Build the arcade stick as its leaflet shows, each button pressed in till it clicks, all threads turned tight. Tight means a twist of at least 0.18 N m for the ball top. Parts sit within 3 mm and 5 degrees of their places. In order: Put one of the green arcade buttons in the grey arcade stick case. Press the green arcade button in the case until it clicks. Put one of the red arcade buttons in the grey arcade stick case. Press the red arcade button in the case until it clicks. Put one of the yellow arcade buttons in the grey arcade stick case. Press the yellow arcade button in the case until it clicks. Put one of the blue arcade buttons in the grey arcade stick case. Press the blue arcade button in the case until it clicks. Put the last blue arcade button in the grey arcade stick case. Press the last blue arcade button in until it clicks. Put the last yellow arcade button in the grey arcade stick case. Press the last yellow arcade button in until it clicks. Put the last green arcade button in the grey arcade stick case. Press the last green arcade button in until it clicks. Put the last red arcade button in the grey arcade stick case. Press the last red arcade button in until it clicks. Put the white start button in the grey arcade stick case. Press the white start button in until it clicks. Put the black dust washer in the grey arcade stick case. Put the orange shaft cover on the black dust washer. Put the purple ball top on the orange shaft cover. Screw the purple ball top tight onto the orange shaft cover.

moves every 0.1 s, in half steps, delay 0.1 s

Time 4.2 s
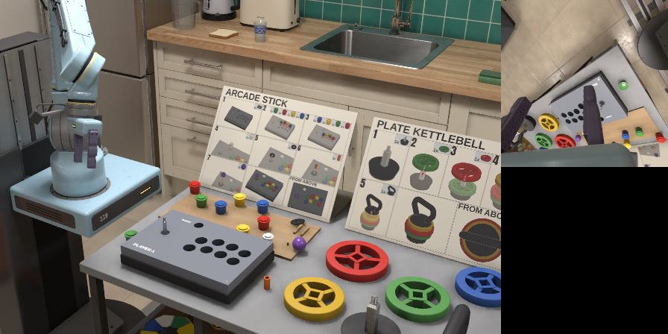C527 R406664574494595468444523580072e381582659

hold
R500504500
R500512500e500512500
R500524500e500526500
R500534500e500536500
R500544500e500540497
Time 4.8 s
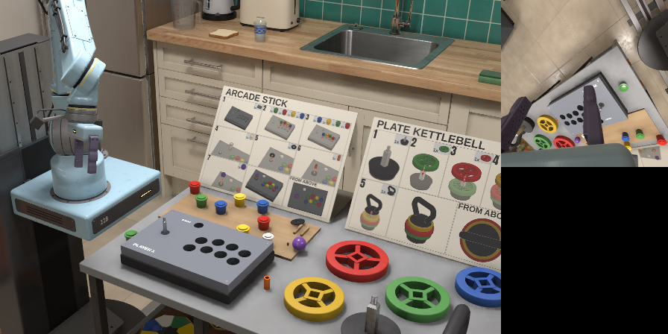C527 R406669574494595468444523579072e381587659

R500552500e501542496
R500546500e501542498
R500540500e500542500
R500542500e500540500
R500542500e500542500
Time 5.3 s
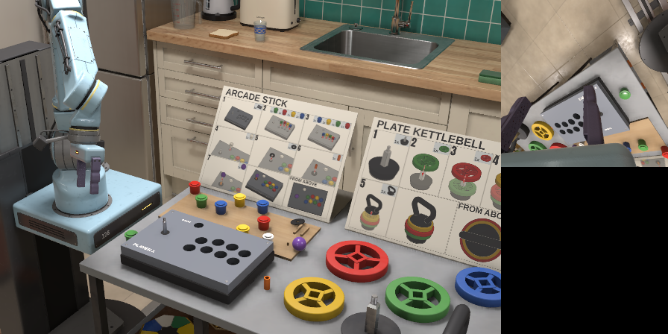C527 R406682574494595468444523579072e381598658

R500540500e499542502
R500540500e499542502
R500544500e500542500
R500542500e500542500
R500542500e500542500
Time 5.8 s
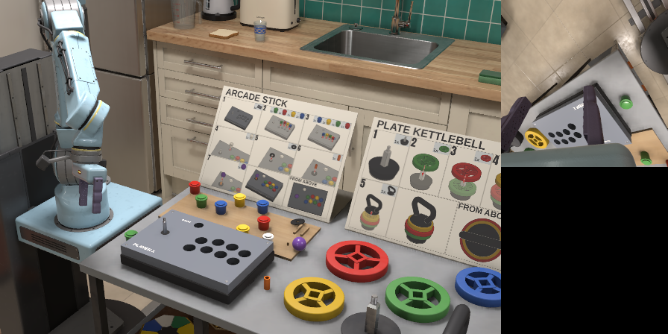C527 R406693574494595468444523580072e381610658

R500540500e500540500
R500538500e500540500
R500538500e502540501
R500538500e500540503
R500530500e499540504
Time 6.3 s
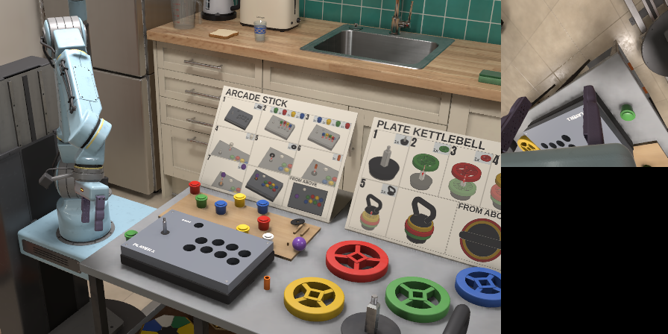C527 R406704574494595468444523580072e381621658

R502518501e498530506
hold
hold
hold
hold
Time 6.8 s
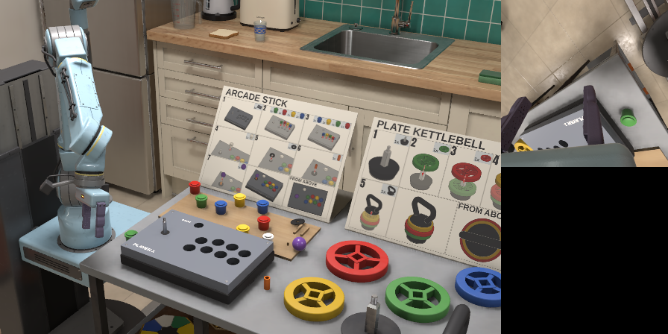C527 R406706574494595468444523579072e381624659

hold
R504494511501516493500
R508490522499538484496
R509494525497564475500
R508502522497584465493
R508504522500594462500
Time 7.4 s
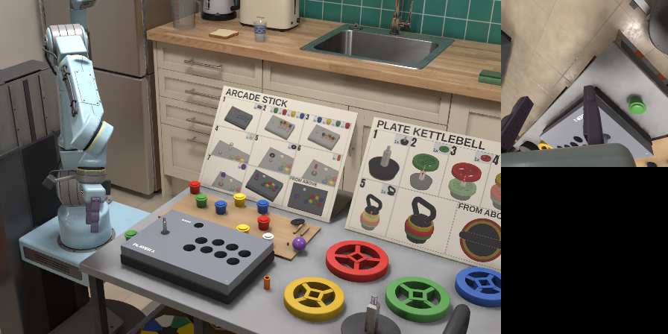C527 R408705578496595469480530593066e380624664

R508506522502596461496
R508506519502596461500
R507506521504598462497e508500522
R508508519505594464500
R508508519507594462496
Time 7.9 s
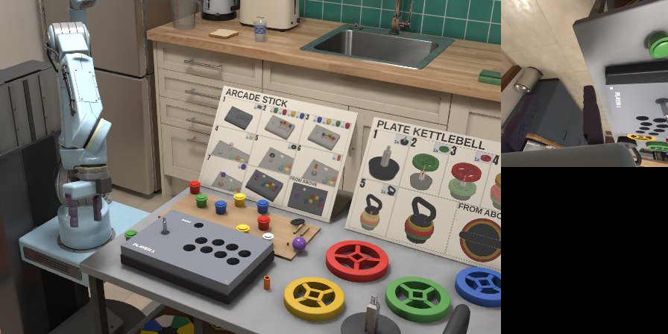C527 R410706584504595470570518569058e382624669

R507508521510596462500
R508508519511594463497
R508508519513594464500
R507506521514596465496
R508508519515596464500e515502519
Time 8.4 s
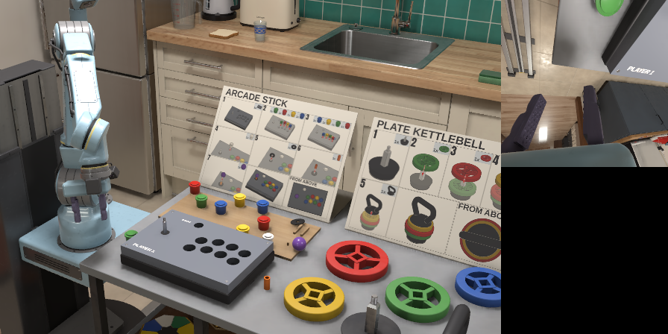C527 R412709590512595472597483486049e383625674

R508508519517594465496e520504520
R508508519519594466500
R508510519520596465500
R508508519521596466500
R507508521524594466500
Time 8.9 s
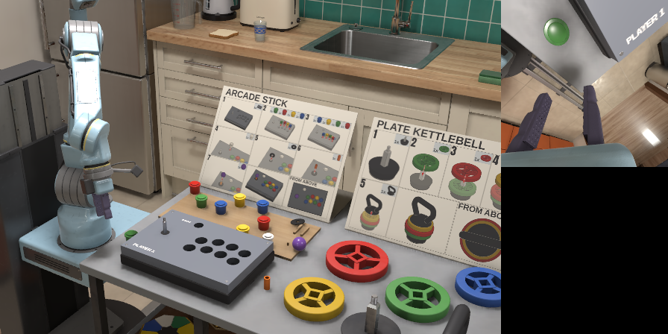C527 R414711595520594474539468413043e388626679

R507508521524594466500e528506519
R506510518526592467497e534506519
R508510519527594468500
R506508518526584470500
R504504511515552481500
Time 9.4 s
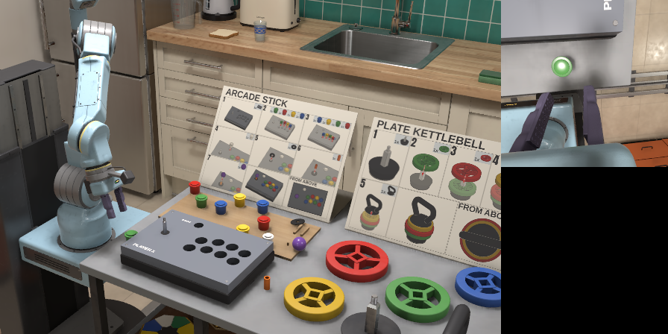C527 R416713600527593476448493415040e397628685

R500502503
hold
hold
R507518498
R515536497
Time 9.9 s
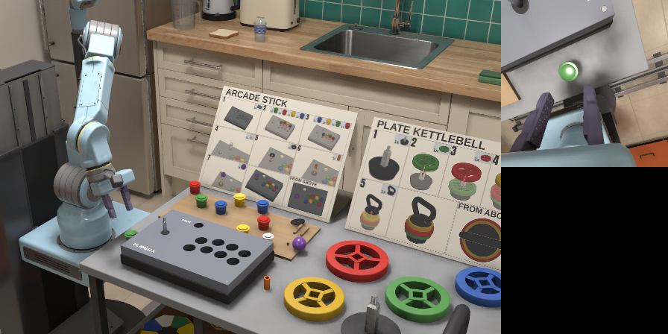C527 R417714601529593475436500423040e397628684

R519550495
R521554493500500500500
R517546491
R512534494500500500497
R508516499
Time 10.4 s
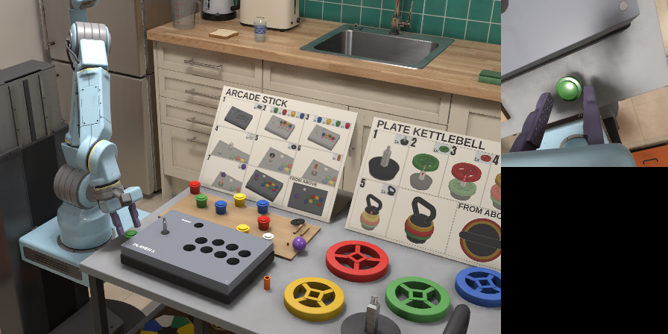C527 R422727599529593476436500423040e390625669

R504506501
hold
R502500501
hold
R500500500500500500487
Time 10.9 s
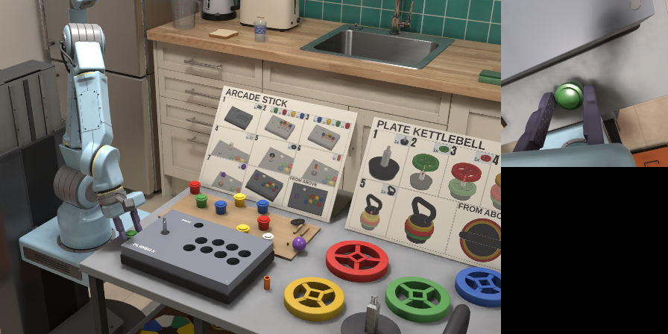C527 R423729599529593476436500423037e390625668

hold
hold
hold
hold
hold
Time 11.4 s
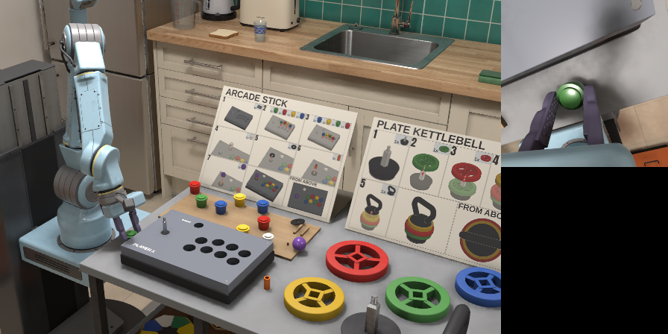C527 R423729599529593476436500423032e390625668

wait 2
R500478500
R501454498
R511430496500496500500
R524418488500494500500
R545416482500492500500e523508526
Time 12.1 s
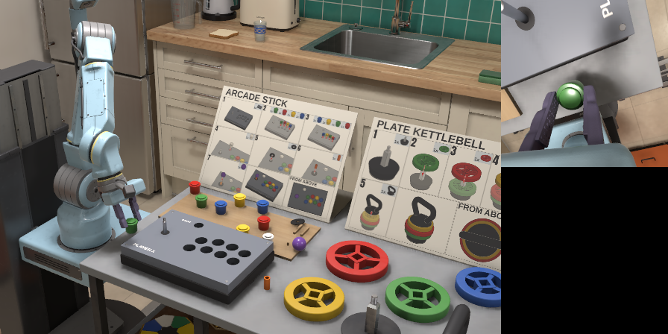C527 R425714598530593476438500422032e396627680

R561424474500490500500e511502496
R577436466500490500500e499496466
R583450466500490500500e488492447
R565470472500492500500e479490446
R544484483501494498500e474492452
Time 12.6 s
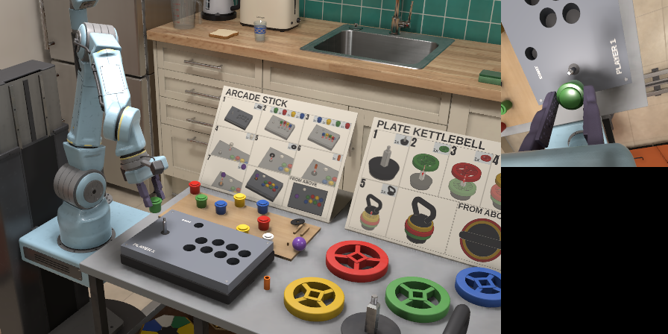C527 R444699591530593480445500417032e395626671

R533492487500496497500
R533494487498496499500e490498467
R531492486e506500476
R530490488500496500500e524504488
R537496485500496500500e554510499
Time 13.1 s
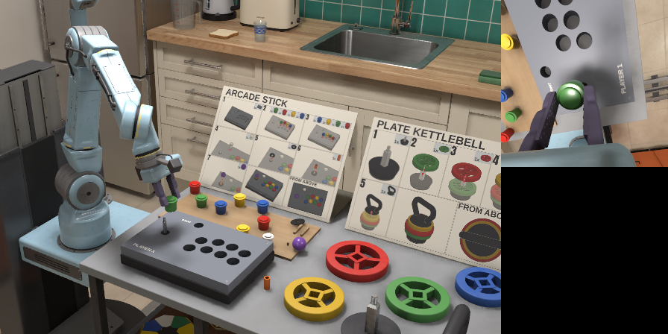C527 R452697587532593481448500415032e395626664

R548506481500494500500e580518504
R552512479498494499500e589524503
R552516479498494499500
R546536480500494500500
R538558484500492500500
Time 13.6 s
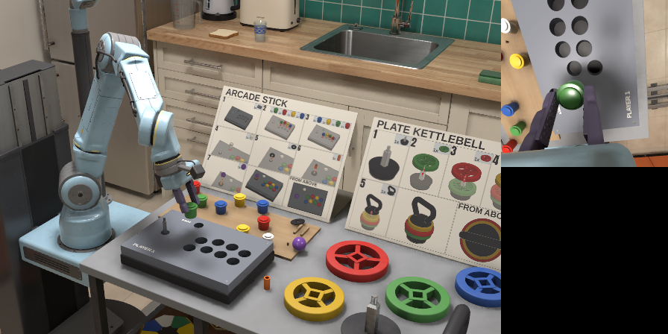C527 R466702582533593482453500412032e417632662

R522548492
R505524496
R500510500
hold
R499500502
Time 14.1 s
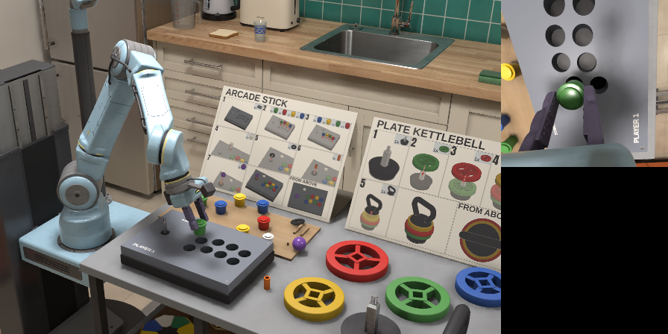C527 R469709581533593483455500411032e422635661

hold
R500502500
R502512504
R502522507e501500496
R502518504e498500496
Re500500497
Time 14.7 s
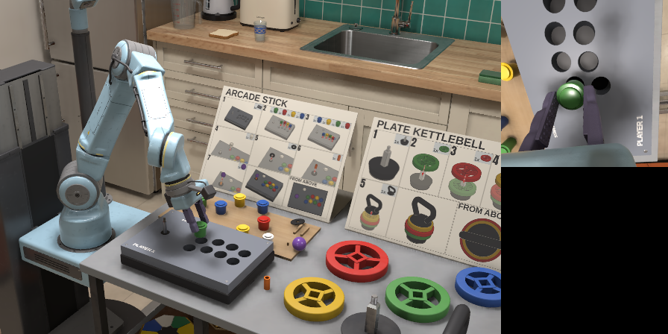C527 R469712581533593483455500411032e422635660

hold
hold
R500504500
R500510503
R500520503
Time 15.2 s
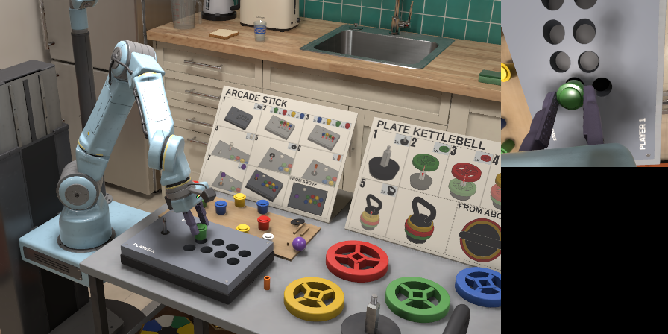C527 R469713582533593483455500411032e423635660

R500528500
R500528500
R500520500
R500510500
hold
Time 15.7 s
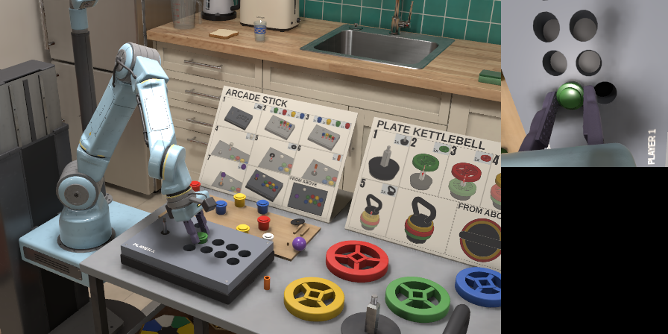C527 R469719582533593483455500411032e426636659

hold
R498500499500500500510
R498498499500500500505
R498488499
R502478501
R508484506
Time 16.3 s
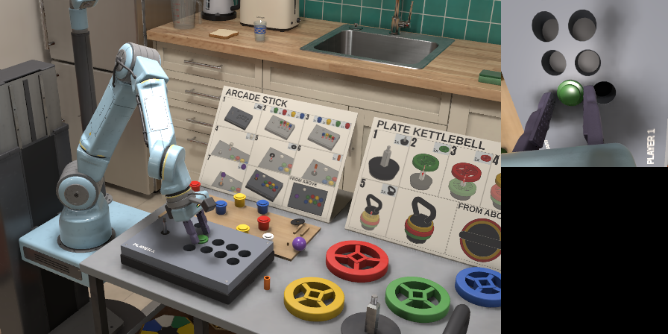C527 R469717582533593483455500411038e425636660

R513494510500500500471
R511500509
R507504508
R505510504
R502514501e501500493
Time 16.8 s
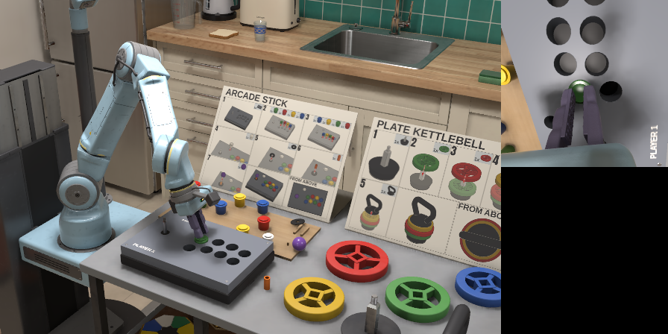C527 R471716584533593483455500411007e426636661

R500516500
R500518500
R500520500
hold
hold
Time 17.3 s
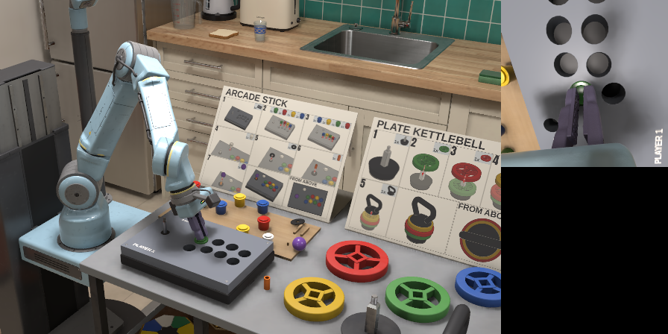C527 R471717584535592483455500411007e425636660

R512506514500496503505
R528492532500492503521
R551484558500484500500
R560478567500478497524e488494526
R566482572500474497500e488494521
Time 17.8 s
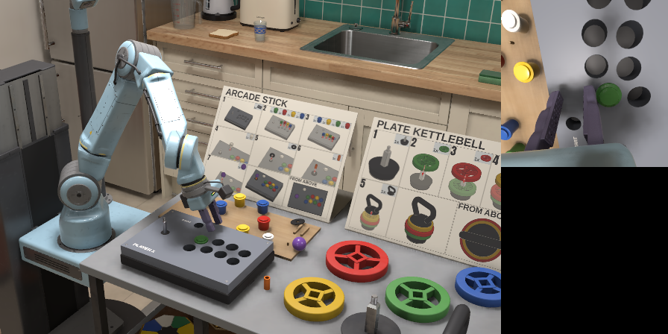C527 R481715594536592487465500406036e424635666

R569488574500474497500e496498522
R572496577498474496500
R569502571499474494500
R557512554501480496500
R541518535500486497500
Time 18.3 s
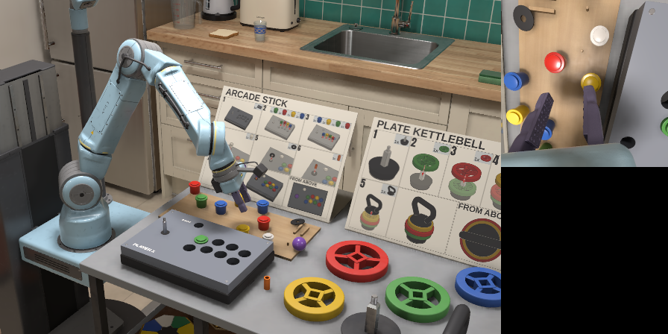C527 R499714613541591495487501401041e426637671

R522512517498492499500e507504498
Re498498493
hold
hold
R516524499e530518511
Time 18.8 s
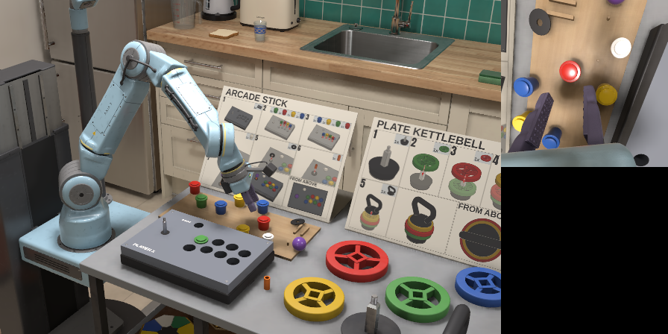C527 R502716615542591496491500400041e427637671

R528546499e553534513
R533554500e551534507
R521542499501500498497e540528504
R513526500
R505508504
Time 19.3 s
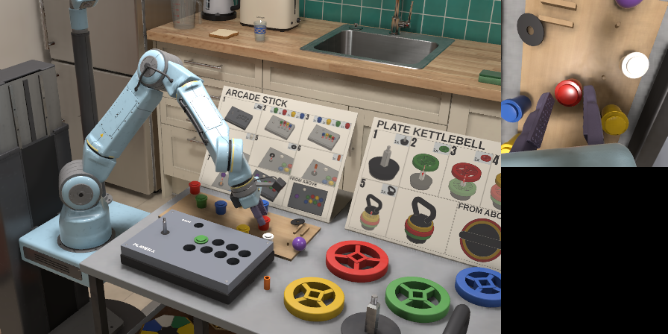C527 R508727615542591497491501400038e439645673

hold
R500500503
R500500500500500500486
hold
hold
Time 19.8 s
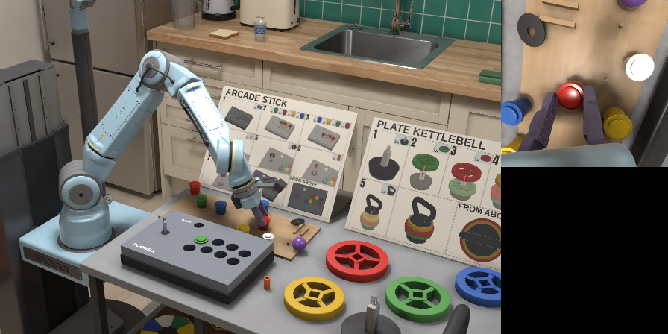C527 R508727616542590497491501400033e439645674

hold
hold
hold
R500480500
R497458498
R484446482499504502500
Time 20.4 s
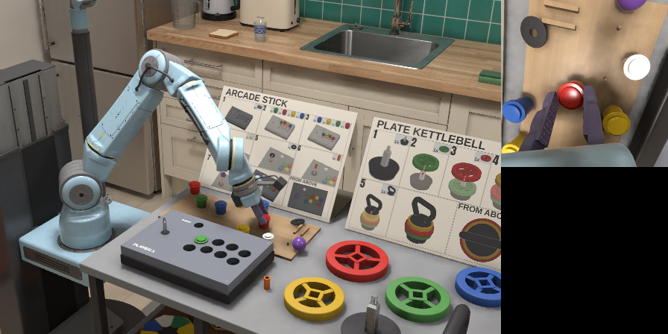C527 R508722616542590497491501400032e437644674

R470448461499510502500
R456456443500516500500e475482480
R447470431500518500500e478484473
R443480427500520500500e487490472
R443486427500520500500e491492473
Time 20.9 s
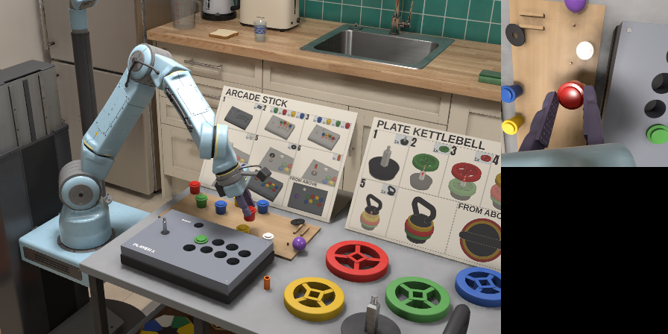C527 R496712600541591490477500403032e431640669

R441490423500520500500e493494469
R443494427500520500500e496498469
R448496434500518500500e499500472
R454498442500516500500e501500473
R474506465e504502482
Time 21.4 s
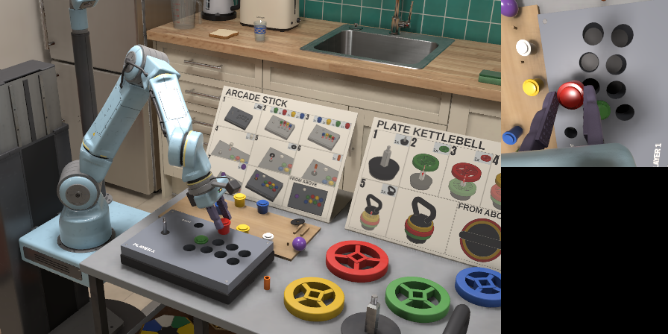C527 R481710581539591484460501408032e430639661

R491514488
hold
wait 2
R500500500
hold
R499506502
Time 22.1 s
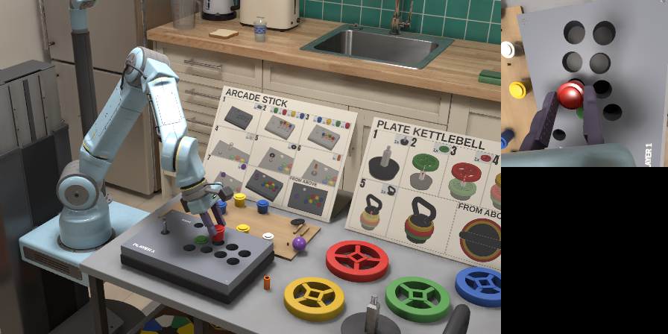C527 R479712579539591483459500409032e431639660

R500514503
R500522503
R500528500
R500526500
R498522499
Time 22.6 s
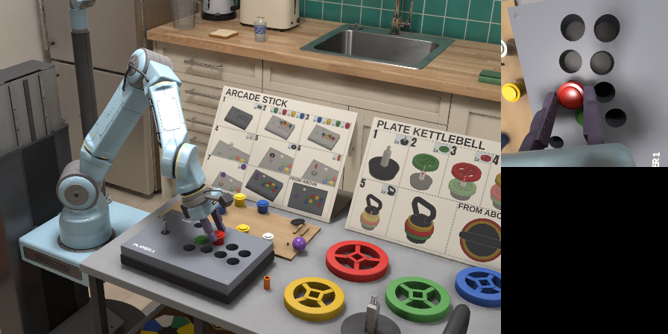C527 R480718580539591483459500409032e433641659

R498512499
hold
hold
hold
R498500499500500500510
R498498499500500500505
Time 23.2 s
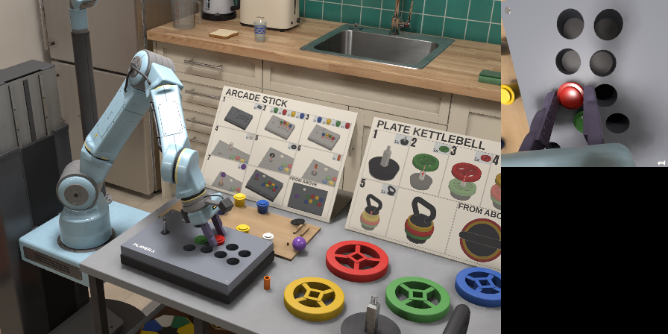C527 R480719580539591483459501409032e434641659

R498488499
R502478501
R505484506
R511494511500500500471e495498509
R513500513e499500507
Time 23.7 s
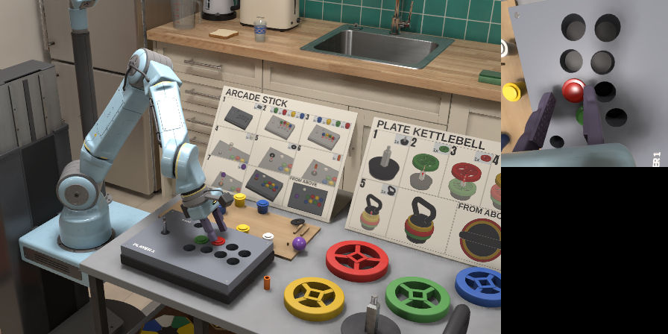C527 R480716581539591483459501409031e433640660

R509502507e501500506
R505510504
R500516500
R498516499
R498518499
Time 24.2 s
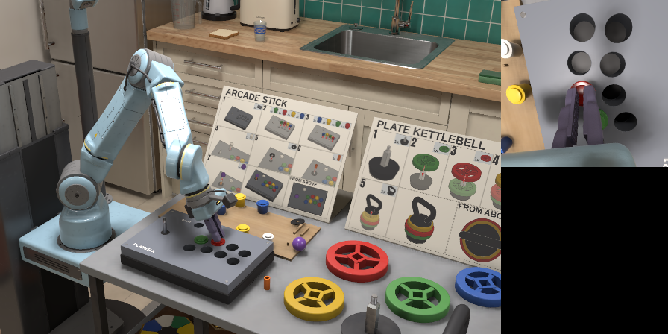C527 R482717582540590483459501409007e433641661

R500520500
hold
hold
R505508509499492504506
R512496520499482507512
R520492536502464507500
